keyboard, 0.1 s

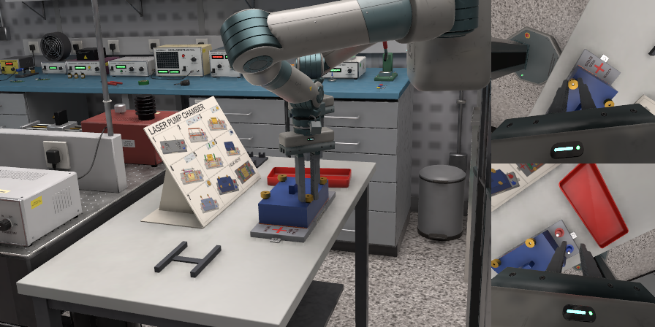R 165 511 1708, 0 100 0, 85 0 52, 33. L 128 543 1460, 0 100 -1, -95 0 -31, 23. Base. Camera 633, -2 29 96, 100 5 0

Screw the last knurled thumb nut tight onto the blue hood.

L> d1 e3 x9
